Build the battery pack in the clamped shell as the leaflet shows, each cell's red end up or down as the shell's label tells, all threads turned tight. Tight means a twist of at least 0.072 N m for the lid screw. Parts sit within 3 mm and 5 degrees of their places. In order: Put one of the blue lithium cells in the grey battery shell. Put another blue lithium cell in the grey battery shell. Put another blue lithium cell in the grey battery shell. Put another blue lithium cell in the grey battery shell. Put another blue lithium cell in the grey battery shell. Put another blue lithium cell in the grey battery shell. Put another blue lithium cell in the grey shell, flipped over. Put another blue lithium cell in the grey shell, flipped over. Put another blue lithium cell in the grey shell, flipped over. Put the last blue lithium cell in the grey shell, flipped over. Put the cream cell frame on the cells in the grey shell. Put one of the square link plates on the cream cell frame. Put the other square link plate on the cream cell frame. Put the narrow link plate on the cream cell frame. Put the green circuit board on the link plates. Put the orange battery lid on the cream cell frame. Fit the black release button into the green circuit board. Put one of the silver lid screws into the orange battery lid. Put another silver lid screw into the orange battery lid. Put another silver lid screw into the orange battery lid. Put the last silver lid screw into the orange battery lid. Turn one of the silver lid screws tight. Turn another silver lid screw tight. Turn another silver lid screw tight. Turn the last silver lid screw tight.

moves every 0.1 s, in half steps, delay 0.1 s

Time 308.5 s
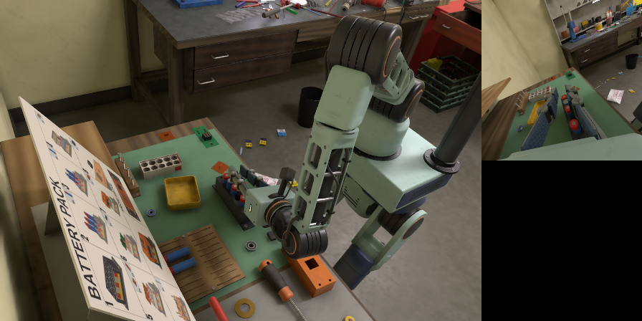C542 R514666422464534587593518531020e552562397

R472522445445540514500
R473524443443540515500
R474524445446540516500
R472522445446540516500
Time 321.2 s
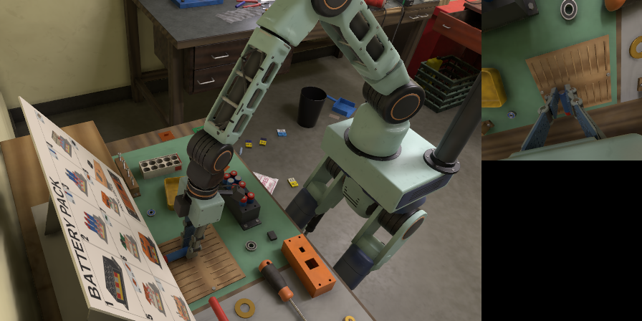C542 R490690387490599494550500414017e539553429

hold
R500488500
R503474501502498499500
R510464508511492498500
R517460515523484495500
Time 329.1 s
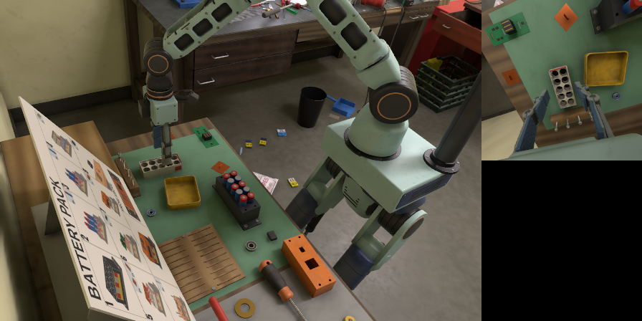C542 R464680456500600500544500410062e533558463

hold
hold
R498508497
R497516495
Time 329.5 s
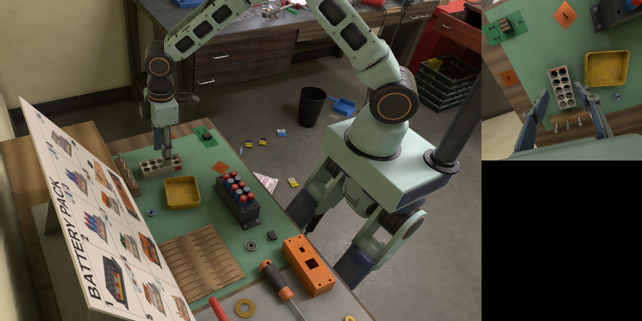C542 R464681456500600500544500410062e533558463

R497528495
R496532498
R497530499
R500522500498500501500
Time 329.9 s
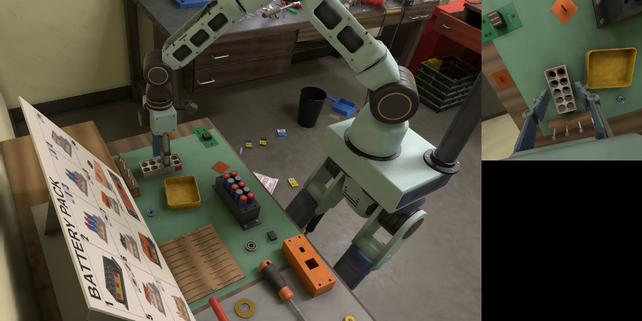C542 R464688455500600500544500410062e530562463

R501510502
R501504502
hold
R499500498500500500476
hold
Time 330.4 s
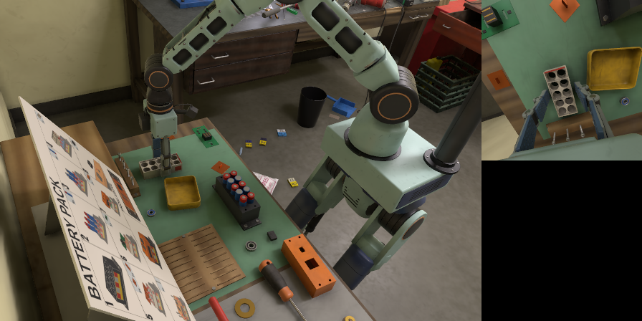C542 R464689455500600500544500410062e530562463

R500500500
hold
hold
hold
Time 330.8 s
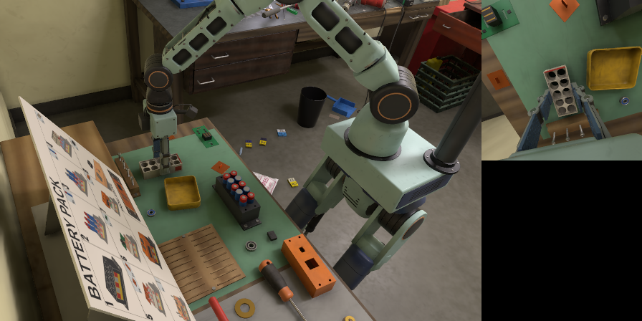C542 R464689455500600500544500410047e530562463

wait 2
R500488500
R502472499500498500500
R505446497500494500500
R513428494500488500500
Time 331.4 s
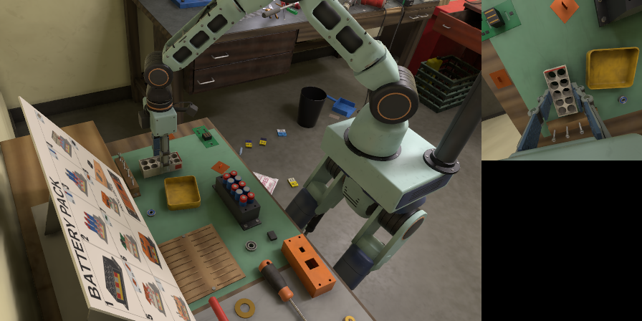C542 R464685455500600500545500411047e533559463

R533428481500470500500
R554440470500452500500
R572460461500434500500
R584478453501422497500
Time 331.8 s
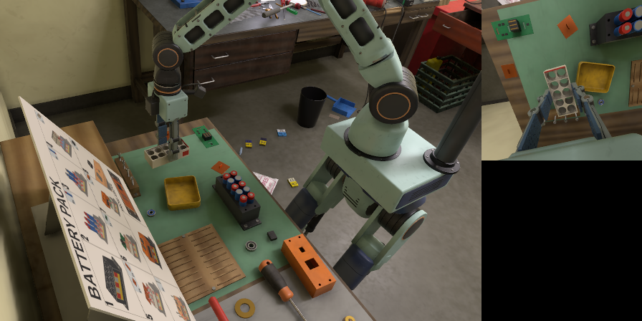C542 R473671450499600500568501426047e544547463

R590486452501418497500e550462508
R590488452500418500500
R592488451500416500500
R589488450499418498500
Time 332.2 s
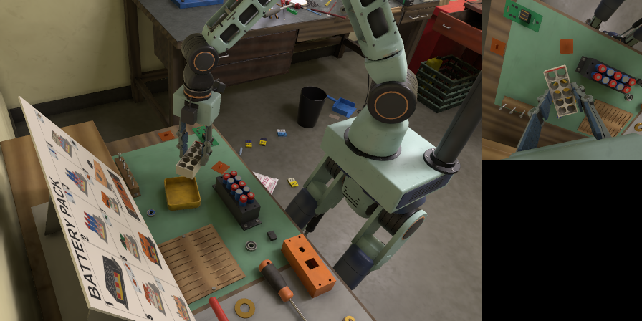C542 R493668440499600500598501479047e556539463

R581488453499424498500
R574490460499434498500
R561492466499444498500
R546494475499458498500
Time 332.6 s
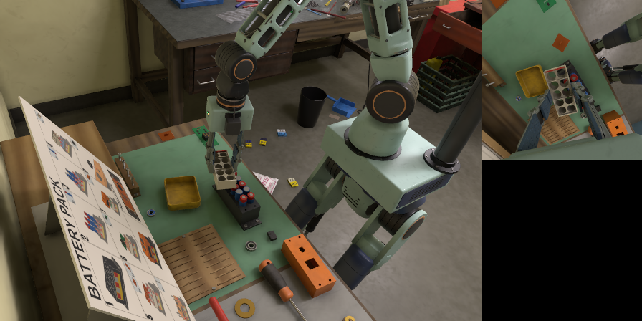C542 R510666431499600499594501533047e566533461

R531496482499472498500
R520496490500482500500
R508498495
hold
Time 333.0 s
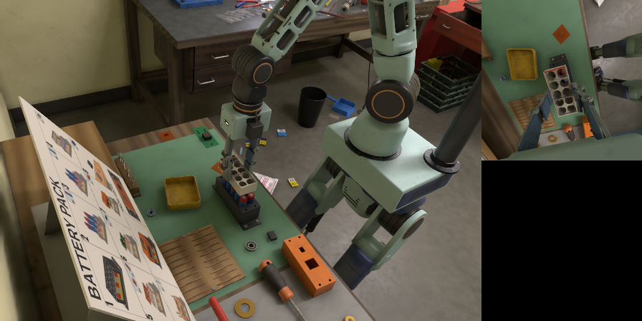C542 R516665428499600499586501552047e569532460

hold
hold
R503508501
R504516500501500497500
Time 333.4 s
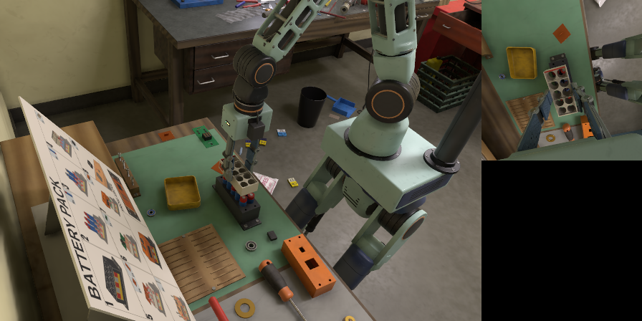C542 R516665428500600499586501551047e568532461

R506520501
R504518502
R504516500
R502514499
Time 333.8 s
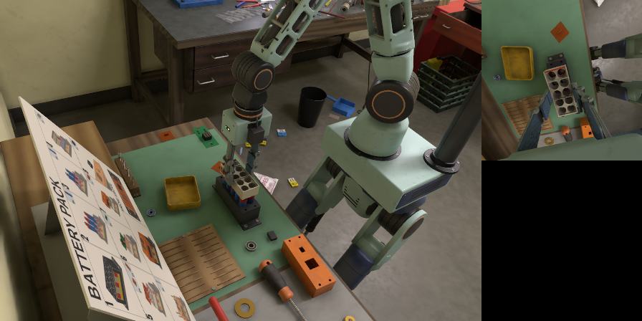C542 R517669428501600499586500551047e565534461

R500514500
R500512500
R500508500
hold
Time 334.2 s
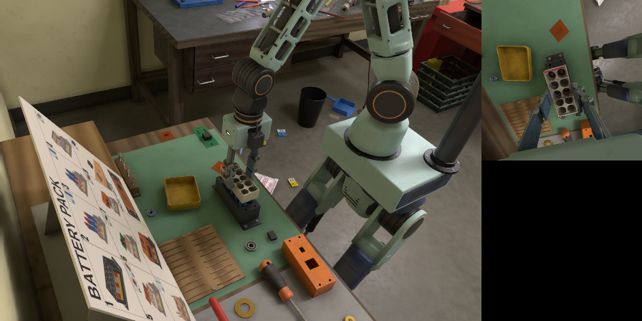C542 R517672428501600499586500551047e563535461

hold
hold
R500510500
R500520500
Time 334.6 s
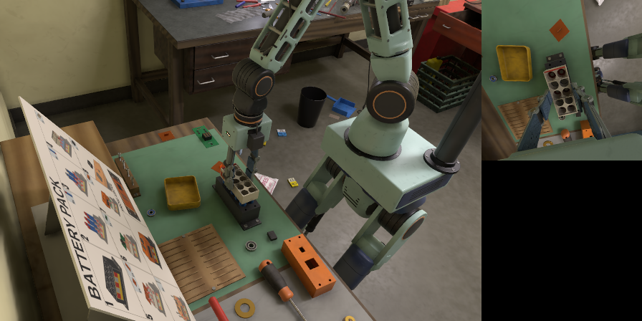C542 R517672428501600499586500551047e563535461

R500522500
R500518500502500499500
hold
R500504500
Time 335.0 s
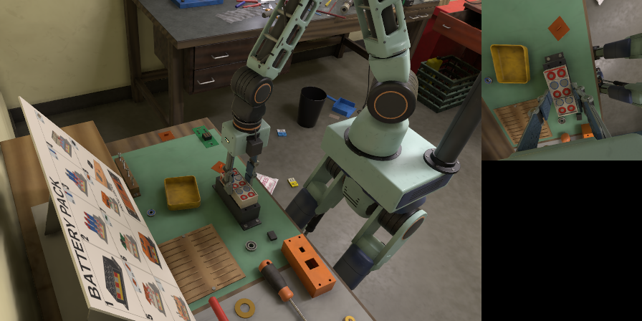C542 R517676428501600500586499551047e559537461

hold
hold
R500502500500500500511
hold
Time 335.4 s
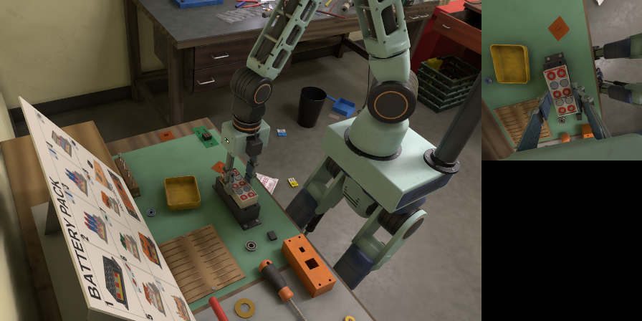C542 R517676428501600500586499551048e559537461

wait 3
R500500500
hold
hold
R500486500
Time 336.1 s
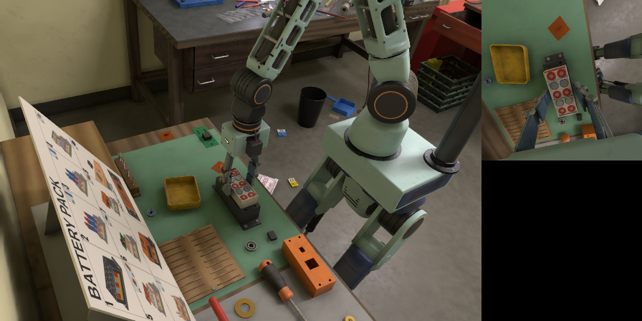C542 R517677428501600500586499551058e558537461

R499472503500502500460
R497458514500512500460
R492458529500526500460
R483476551500548500463
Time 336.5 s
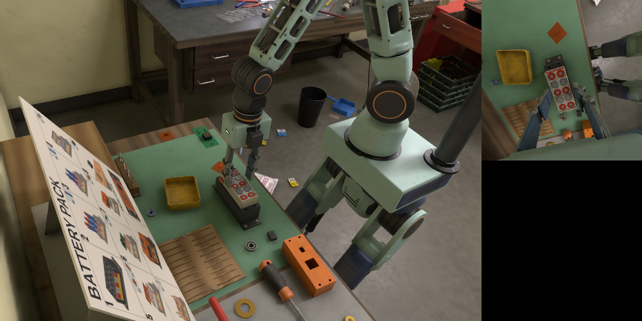C542 R517669431501600500590499543038e566533461

R478500573500568500500
R473514591500584500500
R470518598500590500500e488510526
R472522594500588500500e481514526
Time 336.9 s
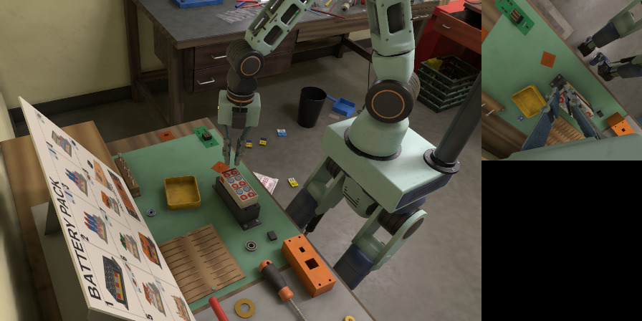C542 R511670449500600499599499485013e566534465

R476530584502578499500e473516522
R484550557503552501500e457524518
R491568530503528501500e448532514
R496560512503512501500
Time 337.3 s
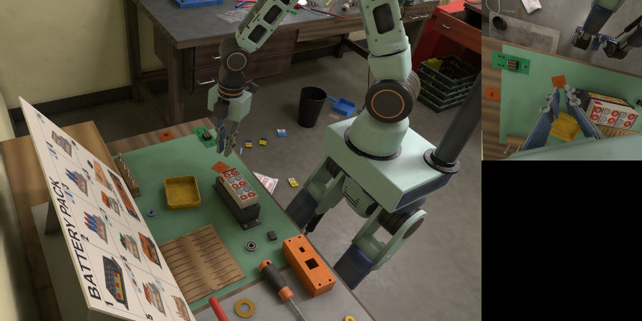C542 R507681462501600499584499446013e557540470

R499540503
R500518500501500502500
hold
hold
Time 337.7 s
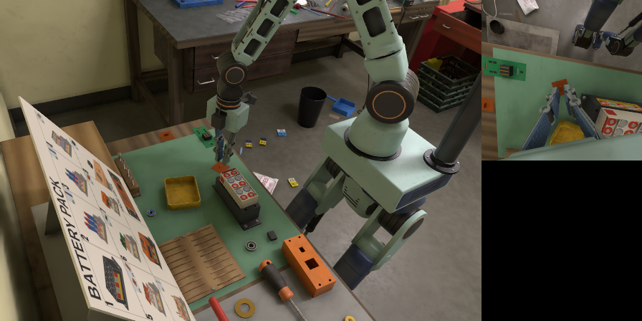C542 R507686462500600500583500444013e553542470

hold
R497510499
R496522500
R496528500
R499526498
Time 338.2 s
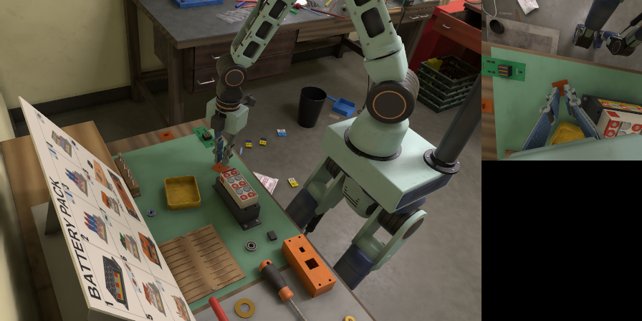C542 R506689462500600500583500445013e550545470

R499516498
hold
hold
R500500500501498502487
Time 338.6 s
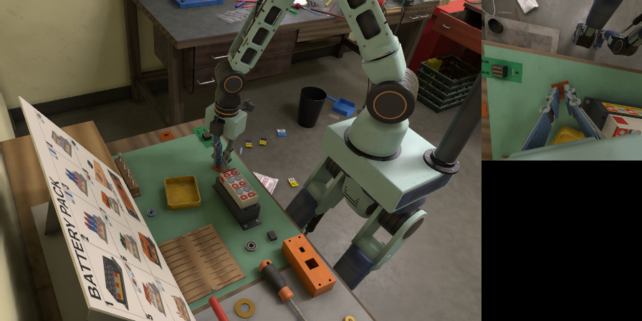C542 R506692462500600500583500444013e548546470

hold
R500500500500500500500
hold
R500500500
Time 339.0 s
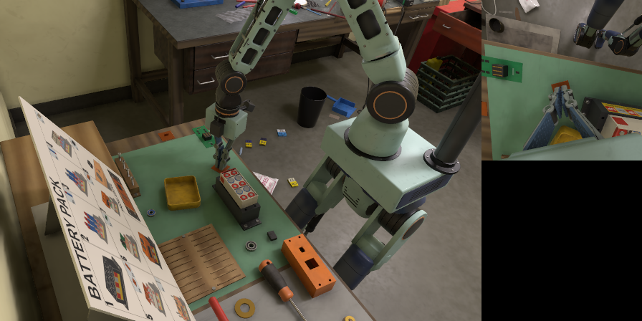C542 R506692462500600500583500445002e548546470

hold
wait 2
R500486500
R500468500
R501442494500502500500
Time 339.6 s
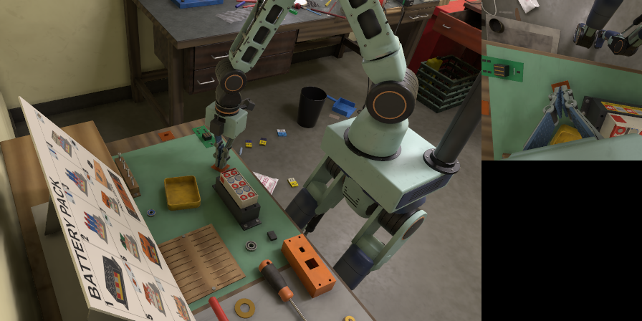C542 R506689462500600500584500445002e551544470

R505422485500504500500
R513412465500510500500
R521418444498518501500
R529444422499524503500
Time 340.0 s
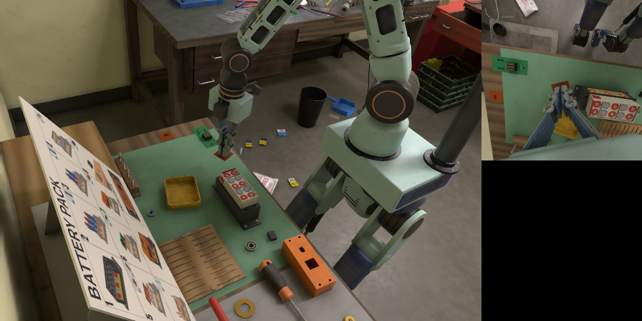C542 R509671455498600500579502438002e565534463

R535470406499528503500
R537488398499530503500
R538496395499532503500
R536500404499530503500
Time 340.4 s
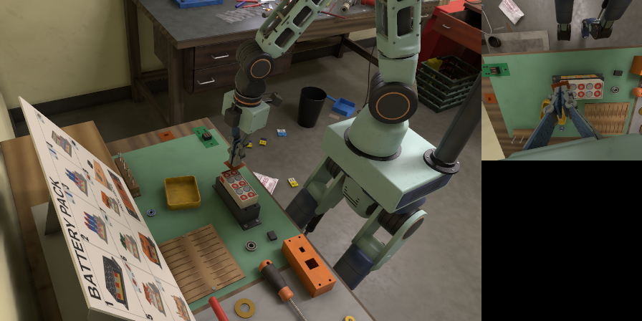C542 R517667434495600502563505423002e573530452

R529502420499524503500
R521500444498518501500
R512500466498512501500
R505500485
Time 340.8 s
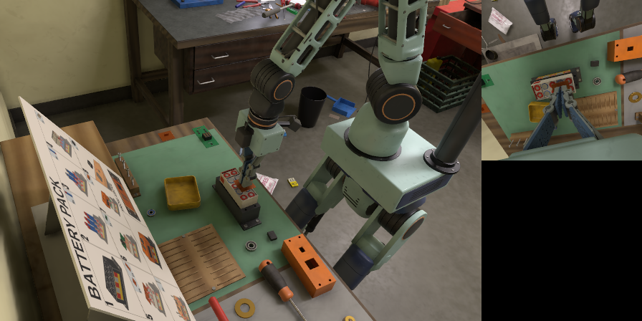C542 R521667421494600503551506414002e574530447

hold
hold
hold
R500506500
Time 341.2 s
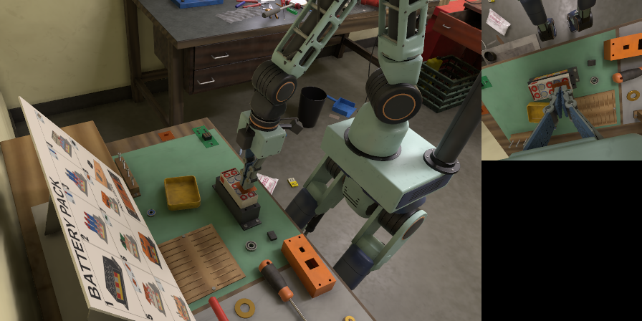C542 R522667421494600503551506414002e574530447

R500512500
R501516502498500501500
R501518502
R503516501
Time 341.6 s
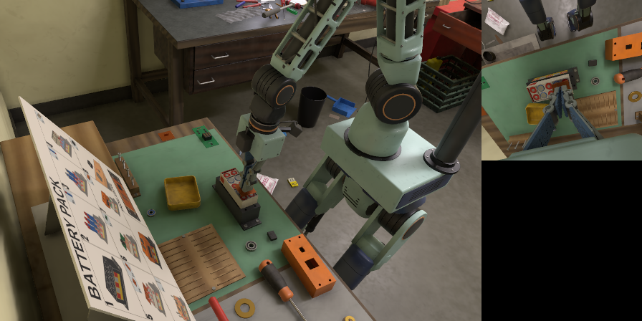C542 R522670421493600502551505414002e572531447

R502514499498500501500
hold
R504502500
R506500498
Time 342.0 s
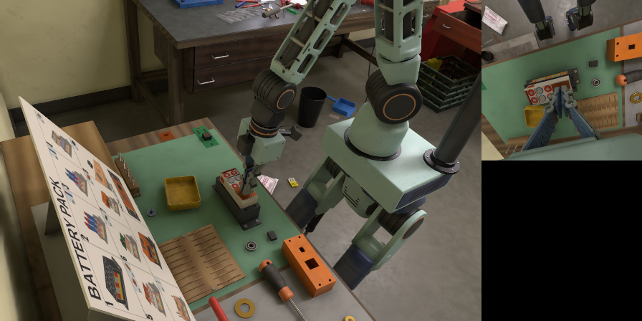C542 R522672421493600501551505414002e571531446

R506500498501500497500
R503504501499500491500
R498506501496500486500
hold
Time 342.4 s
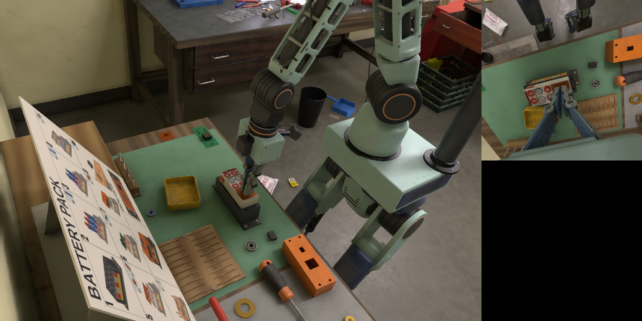C542 R522673421498600500551501414002e568532448

R500504500498500497500
hold
hold
R500502500500500500510
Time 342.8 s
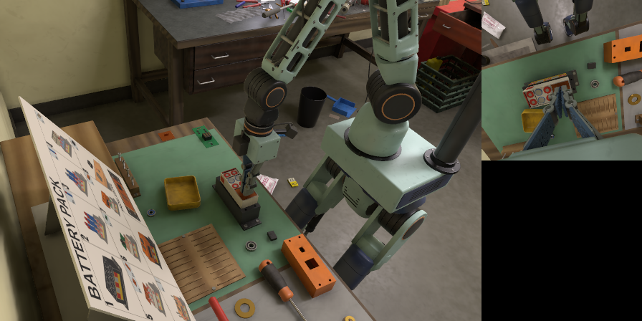C542 R522673421499600499551500414002e567532448

R501502502500500500507
hold
R500502500
hold
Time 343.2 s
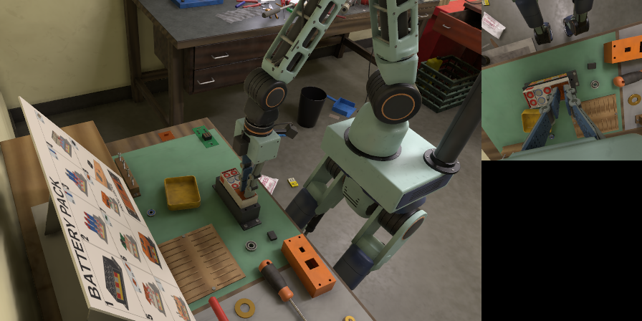C542 R522673421499600499551500414013e567532448

hold
R500490500
R497474502
R488456515
